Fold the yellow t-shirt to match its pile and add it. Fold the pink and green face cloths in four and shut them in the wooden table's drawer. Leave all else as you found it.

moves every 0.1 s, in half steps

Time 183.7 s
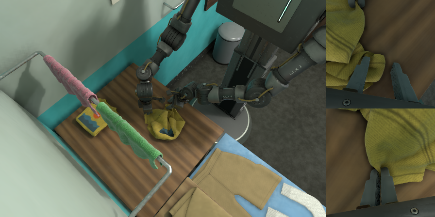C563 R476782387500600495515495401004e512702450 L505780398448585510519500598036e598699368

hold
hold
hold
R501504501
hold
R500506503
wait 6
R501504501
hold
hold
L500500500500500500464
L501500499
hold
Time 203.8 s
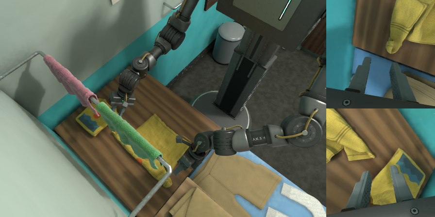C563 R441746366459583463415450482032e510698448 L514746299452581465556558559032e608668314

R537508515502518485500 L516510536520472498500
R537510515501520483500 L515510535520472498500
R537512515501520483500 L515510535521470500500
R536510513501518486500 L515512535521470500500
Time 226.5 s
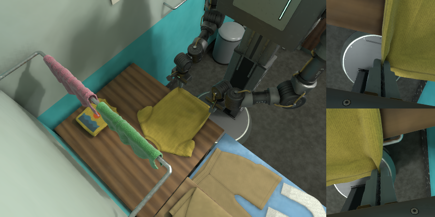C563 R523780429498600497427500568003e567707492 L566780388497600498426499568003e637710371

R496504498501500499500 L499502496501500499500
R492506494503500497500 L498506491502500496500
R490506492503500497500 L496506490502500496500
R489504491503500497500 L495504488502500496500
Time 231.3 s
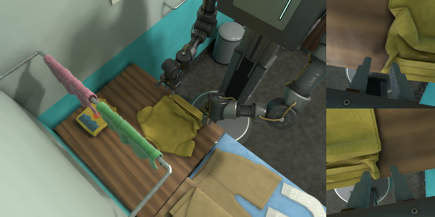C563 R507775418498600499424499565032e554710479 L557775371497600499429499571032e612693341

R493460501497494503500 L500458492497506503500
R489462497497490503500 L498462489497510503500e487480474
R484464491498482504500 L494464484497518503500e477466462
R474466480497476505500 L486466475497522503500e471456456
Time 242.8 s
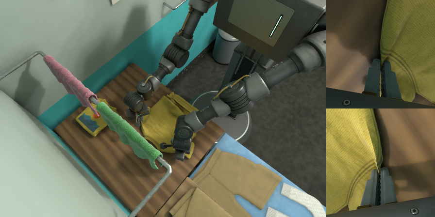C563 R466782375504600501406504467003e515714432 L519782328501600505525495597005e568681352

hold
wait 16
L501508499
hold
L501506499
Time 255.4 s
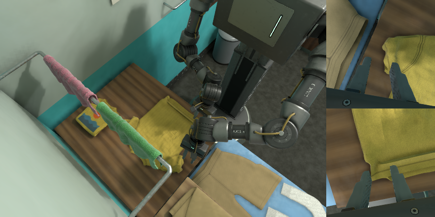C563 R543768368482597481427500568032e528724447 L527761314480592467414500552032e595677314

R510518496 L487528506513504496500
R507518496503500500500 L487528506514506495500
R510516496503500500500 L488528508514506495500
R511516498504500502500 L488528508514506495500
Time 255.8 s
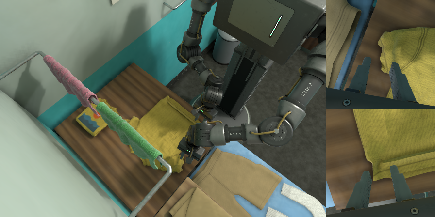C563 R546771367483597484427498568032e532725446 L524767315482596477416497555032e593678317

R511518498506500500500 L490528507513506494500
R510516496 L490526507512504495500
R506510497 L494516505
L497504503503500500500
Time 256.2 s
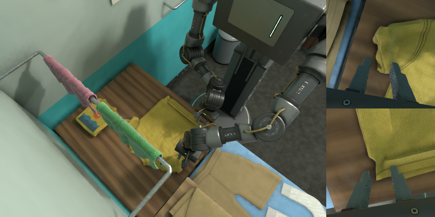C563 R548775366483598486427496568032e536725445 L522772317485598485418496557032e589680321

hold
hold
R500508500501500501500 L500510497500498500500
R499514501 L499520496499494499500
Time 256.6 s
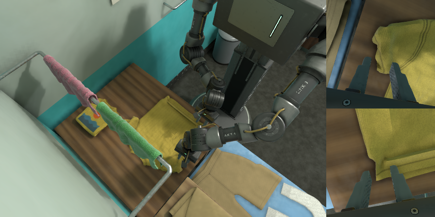C563 R547775366482597486427496568032e536725445 L522773316485598486417495556032e589680322

R499516501501498501500 L499526499499490499500
R500514500501498501500 L496524498500490500500
R500516500501500501500 L497524497500492500500
R500514500500500503500 L497522497499492501500
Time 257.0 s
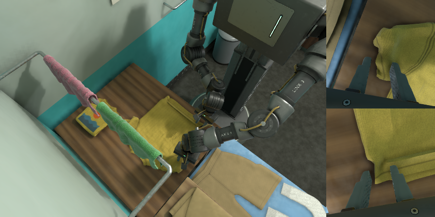C563 R547779366481597487426494567032e538726445 L521778316486598484414496551032e586682326

R500510500500500503500 L500514497
L500506500500498500500
hold
hold
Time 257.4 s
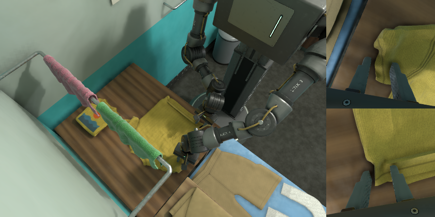C563 R547780366480597487426493567032e538726445 L521780316486598484413496548032e585683328

hold
R500502500
R499504501 L501504499
R499504501
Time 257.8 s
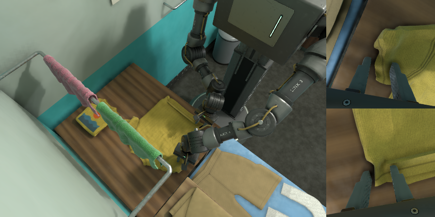C563 R547781366480597487426494567032e538726445 L521781315486598484413496548032e585684328

R497504500 L500506500
R499506499 L497504500
R499506499 L499506499
R500506500 L499504499
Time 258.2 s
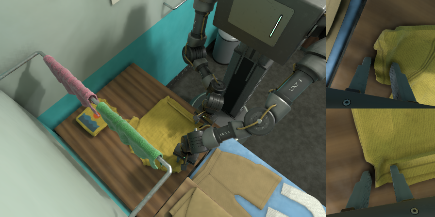C563 R547781366480597488426494567032e539726445 L521781315486598484413496549032e585684329

L500506500
hold
R499506499
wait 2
R499506499500500500491 L501506499500500500491
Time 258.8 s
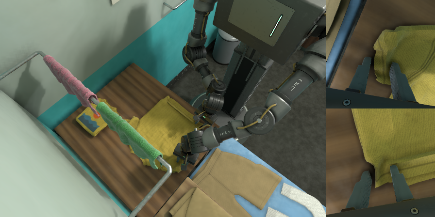C563 R547781366480597488426493567032e539726445 L521781315486598484413496548032e585684329

hold
R499504499
hold
hold
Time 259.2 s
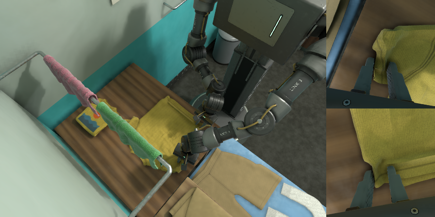C563 R547781366480597488426493567024e539726445 L521781315486598484413495549023e585684329

hold
R500504500500500500490 L501506499500500497490
R500506500
R497506500500500497497 L503506497499500499497
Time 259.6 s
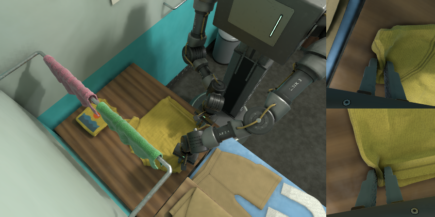C563 R547781366480597488426493567012e539726445 L520781316486598484413496549011e584684329

hold
R500506500500500500500
hold
hold
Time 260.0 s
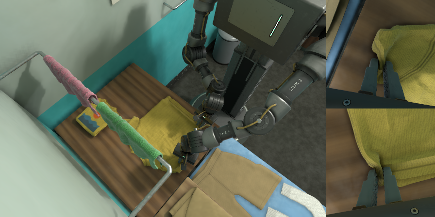C563 R547781366480597488426493567012e539726445 L520781316486598484413496549011e585684329

R500506500500500500494 L503506497500500500494
R500506500500500500494 L503506497500500500494
hold
hold
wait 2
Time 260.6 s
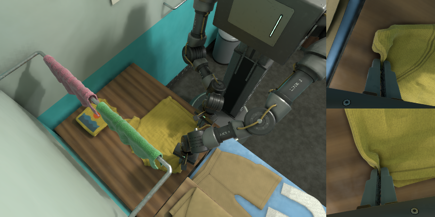C563 R547781366480597488426493567004e539726445 L520781316485598484413495549004e585684329

hold
hold
hold
hold
L503508497
hold
L503506497
hold
hold
hold
hold
hold
hold
L503508497
hold
R500506500 L503506497
hold
hold
hold
hold
hold
hold
L503508497
hold
L503506497
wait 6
L503508497
hold
L503506497
hold
hold
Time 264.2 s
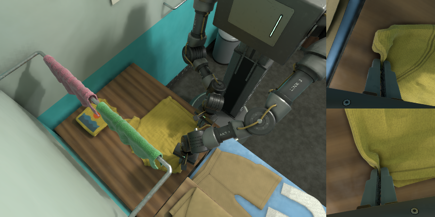C563 R547781366480597488426493567004e539726445 L520781316485598484413495549004e585684329

hold
hold
hold
hold
L503508497
hold
L503506497
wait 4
Re497504511
hold
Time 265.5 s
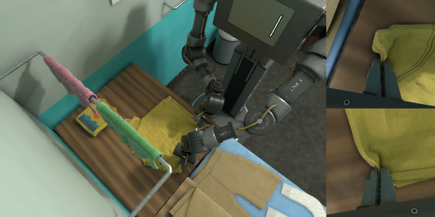C563 R547781366480597488426493567004e538726445 L520781316485598484413495549004e585684329

Re491504514
hold
hold
R497508500e495500510
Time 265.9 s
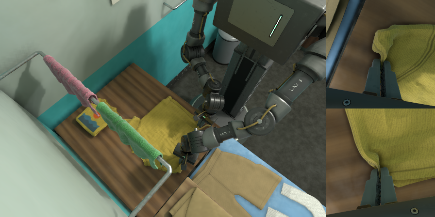C563 R547781366480597488426493567004e537726447 L520781316485598484413495549004e585684329

Re494500508
hold
R499504501497500497500 L501498499499500499500
R499500501495500494500 L500482500497502500500
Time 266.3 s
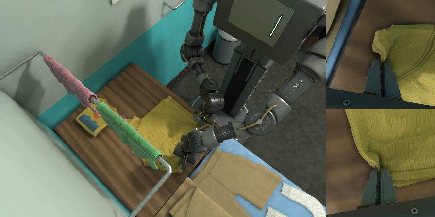C563 R547781366481597486426495567003e536726448 L521781316486598483413496549004e585684329

R499496501490500492500 L496468501496504501500
R497492503488500492500e497506530 L493460507494506503500
R496488504488500492500e497506530 L489462512493506501500
R493490507489500491500e504508531 L485466513494506500500
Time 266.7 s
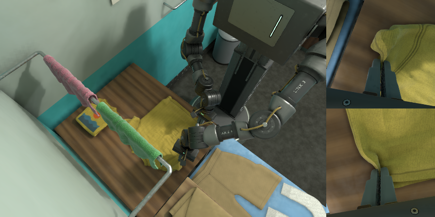C563 R546779367487597479426505568003e536728453 L519773317484597480415497552004e587682325

R493490507488500489500 L479468519494506503500
R493490507486502491500 L475470523491510505500
R490490509485502492500 L467468529487512506500
R488490514485500492500 L460470536487512506500
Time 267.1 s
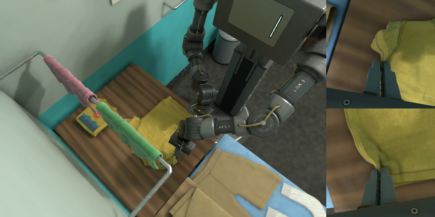C563 R544777368493595469428516567003e538729461 L513766322479594474419498559004e585679325

R486492515486500491500 L454474541488512508500
R485494513486502491500 L454482544488512508500e470492527
R484496512486502491500 L455492543488512508500e470494530
R487498512488502492500e528502531 L457500539488512508500
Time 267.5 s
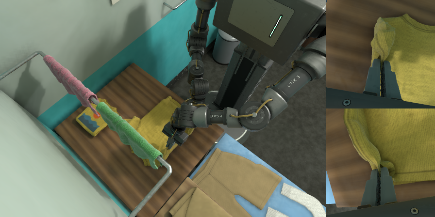C563 R541776371499591460430528565003e545731470 L503763331471590468425499566004e579678330

R487502512488500492500e527502527 L458510537488514508500
R487504512486500491500 L460518536490514509500
R487506512486502491500 L463524533490512509500
R490508509486502491500 L469524531488512511500
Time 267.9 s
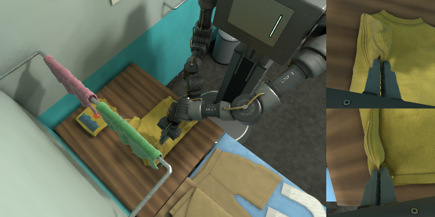C563 R538777374504587451432539563003e552731475 L495767339462585464431500573004e575680338

R491508508489502491500 L473524527488512508500
R491506508493500493500 L476524521491510505500
R493506507495500494500 L479526519493508504500
R494506505495500494500 L482526516494506503500
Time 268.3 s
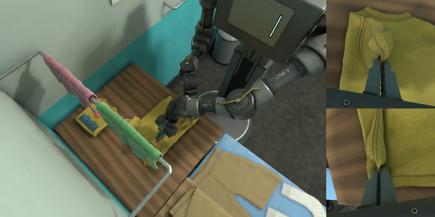C563 R537778376509584446435546560003e555731476 L490773343457582462436502577004e572683346

R494506505495500494500 L486528515494506503500
R496506504495500494500 L488528511494506505500
R498506504496500496500 L493522507496506504500
hold
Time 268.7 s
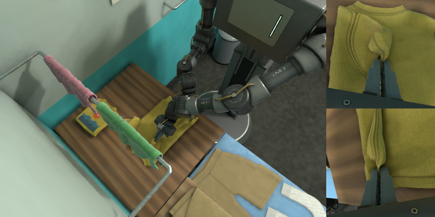C563 R536779376512581443436550559003e555731477 L488778346453579461439504580004e571687352

hold
hold
hold
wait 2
R494498505
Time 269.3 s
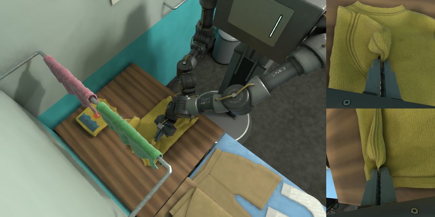C563 R536779376512581443436550559003e555731477 L488777346453579461440504580004e571687352

R490496509
R487494512
R488494511
hold
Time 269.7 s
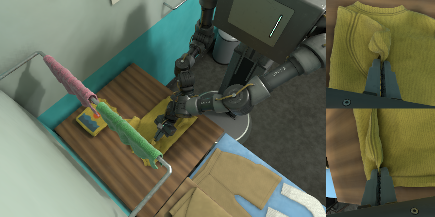C563 R533778379512581443436550559003e554731477 L488777346453579461439504580004e571687352

R497500503
hold
hold
hold
R500498500501500501523 L500500500501500501522
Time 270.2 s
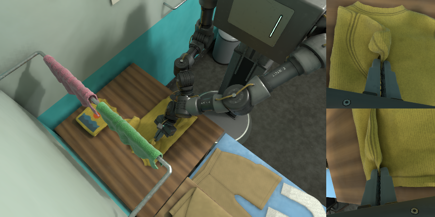C563 R533778379512581443436550559003e554731478 L488777346453579461439504580004e571687352

R500494500 L499500501503500506500
R499492501503500503500 L497498503504500507500
R497494503 L496496504505500506500
R497496503503500503500 L494496505504500504500
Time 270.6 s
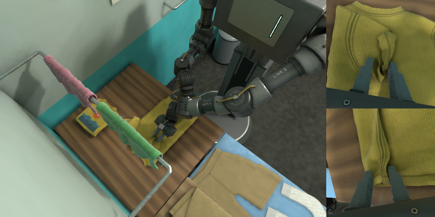C563 R533777379510582444436548560026e554731477 L488777346450578463439499579026e573687350

R496498504 L494498505503500506500
R496498504503500503500 L491500508505500509500e500500497
R494500505 L490500509507498510500
R493500507501500504500 L485500511507500510500
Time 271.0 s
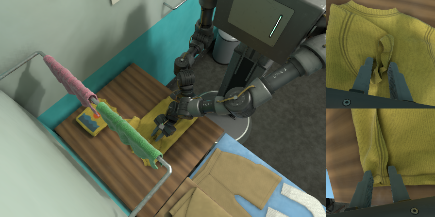C563 R532777380509584446435546560026e554731477 L486777348446577465439493579026e573687350

R491500508 L482500513508500512500
R491500511503500503500 L479500516506500513500
R488500511 L481500517505500512500
R488500511503500503500 L482500516507500510500
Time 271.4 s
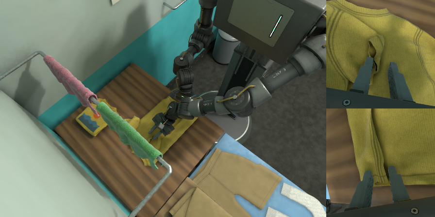C563 R530777382507584447434544561026e553731479 L482777351440573469440484578026e573689352

R488500511503500503500 L482500513508498512500
R489500512503500503500 L485500513506498513500
R487498512503500503500 L490498509507500510500
R486494515504500504500 L498492507
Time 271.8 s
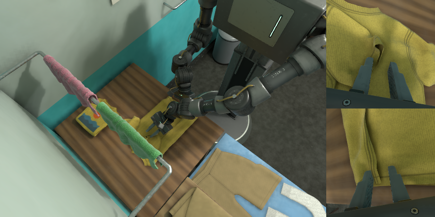C563 R527776385505586448433541562026e552731480 L478777353434570472441476577026e574691353

R485488516505500506500e504500496 L504486507499500499500
R486478518507500507500 L508474512499500496500
R489470518508500506500 L513462515497502494500e498472464
R486464518507500507500e499500463 L516452515497502494500e498468459
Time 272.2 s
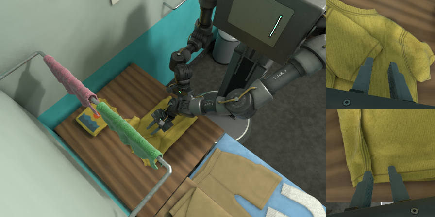C563 R524772389501588452431535563026e553731477 L480772356436571472441477577026e574688348

R486464518507500507500e459500472 L518452517e502474466
R491478514e451500488 L511470509500500497500
Re472500493 L501488504
hold
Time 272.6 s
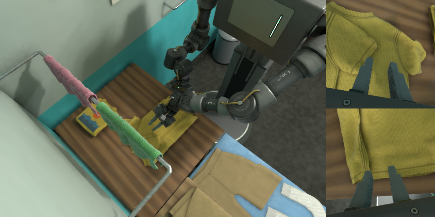C563 R522767391498589455430531565026e547731474 L482765358437573472441479578026e574684343

hold
hold
hold
B500500495
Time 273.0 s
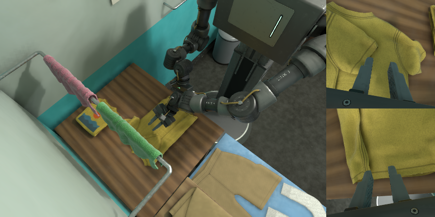C563 R522767391498589455430531564026e546731474 L482765358437573472441479578026e574684343

B500500482
L500500503 B500500463
R500500503 B500500449
R498500504500502500500 B500500443
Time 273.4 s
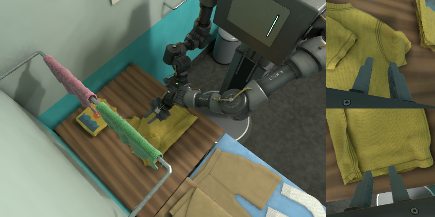C563 R518767400494589456437531571026e550731480 L475765371435573478449479583026e565684347

L500500503 B500500446
B500500456
B500500473
L502500496
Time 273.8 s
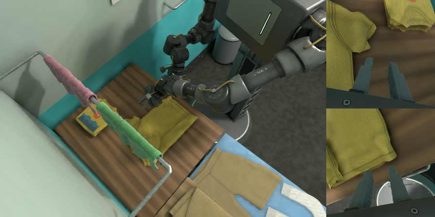C563 R513767413487589457447531579026e556731488 L466765390432573487460479589026e552684354

R502500496 L500500494
hold
hold
hold
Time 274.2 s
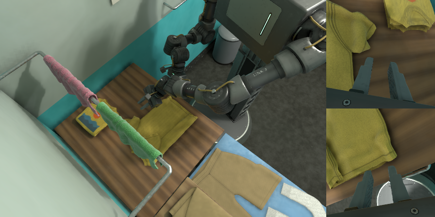C563 R513767412487589457447531579026e556731487 L467765389432573487460479589026e553684354

hold
R500500497 L502500496 B500500498
R503500495500498500500 L503500492500498500500 B500500496
R503500492 L503500489 B500500492
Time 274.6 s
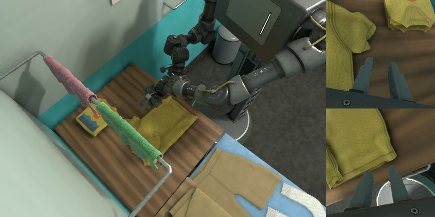C563 R513767412487589457447531579026e556731487 L467765389432573487460479589026e552684353

R503500492500498500500 L506500489500498500500 B500500489
R503500492500496500500 L506500486500496500500 B500500486
R505500488500496500500 L507500481500496500500 B500500483
R504500483500496500500 L508500476500496500500 B500500481
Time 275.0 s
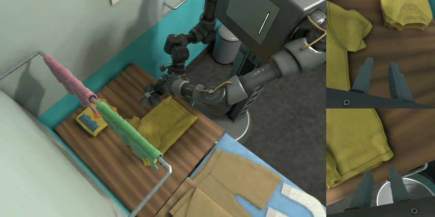C563 R513767414487589457449531580026e558731488 L466765392432573488462479590026e550684353

R505498479500494500500 L511500471500494500500 B500500480
R507498478500492500500 L513500467500492500500 B500500479
R508500476500492500500 L513500461500492500500e507496472 B500500478
R508500474500492500500 L513500461500492500500 B500500478
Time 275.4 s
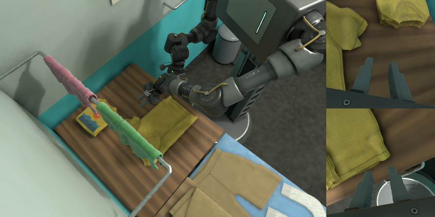C563 R512767416486589458450531581026e559731488 L465765394432573489463479590026e546685352

R507500472500492500500 L515500460500492500500 B500500479
R507500472500492500500 L515500460500492500500 B500500480
R510500472500492500500 L514500458500492500500 B500500481
R508498474500492500500 L513500461500492500500 B500500483
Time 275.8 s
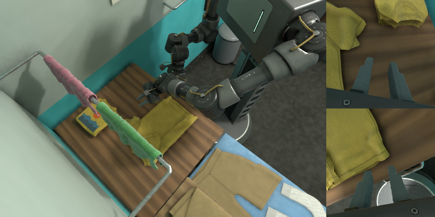C563 R512767416486589458450531581026e560730488 L465765394432573489463479591026e542685349

R508500476500492500500 L513500464500492500500e507496475 B500500486
R507500478500494500500 L513500467500494500500 B500500489
R505500482500496500500 L510498472500496500500 B500500492
R505500485500496500500 L508498476500496500500
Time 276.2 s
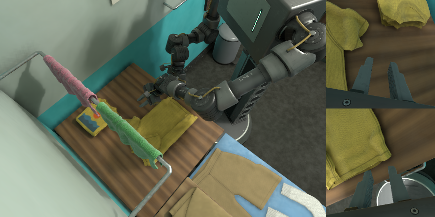C563 R512767415486590458449531581026e561730488 L465765393432573489462479590026e541684346

R505500488500496500500 L507500481500496500500
R503498489 L505500485500496500500
R502498493500498500500 L503500492
L502500496
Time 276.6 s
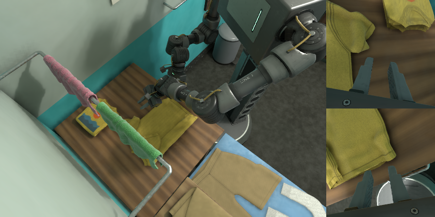C563 R513767413487590457448530580026e560730486 L466765389432573487460479589026e542685344

R500500500
hold
hold
R497504497504496502506 L492504491499500493506
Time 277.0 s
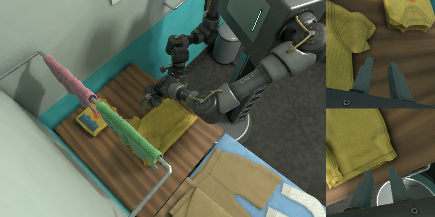C563 R513767412488590458447530579026e560730486 L466765389433573487460479589026e542685343

R492510494510490502500 L487508482495500486500
R488512492513488502500 L486510478495500483500
R488512492512488505500e484494474 L487512477497500481500
R490512492512488505500e488496478 L487512477497500481500
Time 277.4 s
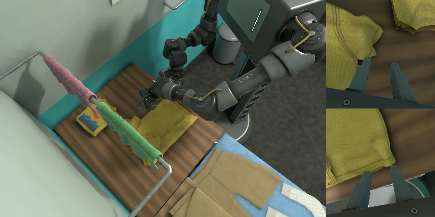C563 R511770411489593465440522577032e556729482 L463768384443580485458487590032e540684346

R493512493511488503500e487494479 L487508479495500483500
R490510492511488503500e484492482 L487508479495500483500
R489512494513488502500e484492485 L486508478495500483500
R490512492511488503500e481492488 L486510478494500481500
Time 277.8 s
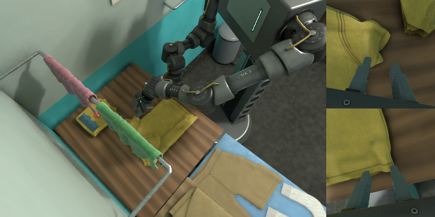C563 R509772409490595472433514573032e553728478 L460769380453587482457496590032e537682353

R490510492511488503500e479494489 L486510478494500481500
R489512494512488505500e479494489 L487510479495500483500
R490508492511490503500e479492492 L488506481497498484500
R495506497507492502500e488496495 L495504488498498489500
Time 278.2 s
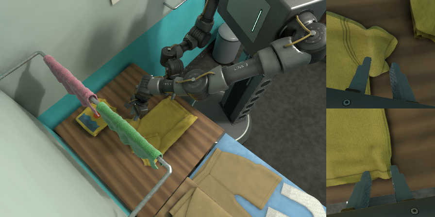C563 R507775408489597479427507568032e548726476 L457771375464591479457504590032e533680365

L499500496499500496500
hold
hold
R496504498 L497508503498502504500
